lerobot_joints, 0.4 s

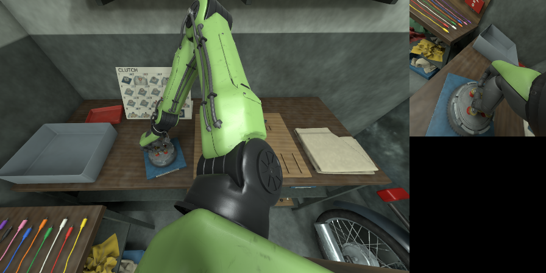R joints -49 126 124 -16 104, 420 -279 96, -5 -2 -100, 89 45 -6, 6, tips 17 32 107, 18 62 108, 7 43 74, -10 41 66. Torso joints 735. Base. Head -66 52. Camera 80 -69 633, 25 -56 -79, -91 -41 0
{"j1.pos": -48.5, "j2.pos": 125.8, "j3.pos": 124.4, "j4.pos": -16.2, "j5.pos": 104.3, "grip.pos": 6, "thumb_x.pos": 17.0, "thumb_y.pos": 31.9, "thumb_z.pos": 106.9, "index_x.pos": 17.8, "index_y.pos": 62.0, "index_z.pos": 108.0, "middle_x.pos": 6.6, "middle_y.pos": 43.2, "middle_z.pos": 73.6, "ring_x.pos": -10.4, "ring_y.pos": 40.6, "ring_z.pos": 65.9, "t1.pos": 734.7, "forward.pos": 0.0, "left.pos": 0.0, "turn_left.pos": 0.0, "pan.pos": -66.0, "tilt.pos": 52.1}

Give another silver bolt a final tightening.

{"j1.pos": -49.5, "j2.pos": 128.0, "j3.pos": 124.1, "j4.pos": -16.5, "j5.pos": 106.0, "grip.pos": 6, "thumb_x.pos": 16.4, "thumb_y.pos": 31.8, "thumb_z.pos": 106.8, "index_x.pos": 17.8, "index_y.pos": 62.5, "index_z.pos": 108.2, "middle_x.pos": 6.6, "middle_y.pos": 43.7, "middle_z.pos": 72.9, "ring_x.pos": -10.4, "ring_y.pos": 40.6, "ring_z.pos": 66.0, "t1.pos": 734.7, "forward.pos": 0.0, "left.pos": 0.0, "turn_left.pos": 0.0, "pan.pos": -66.0, "tilt.pos": 52.1}
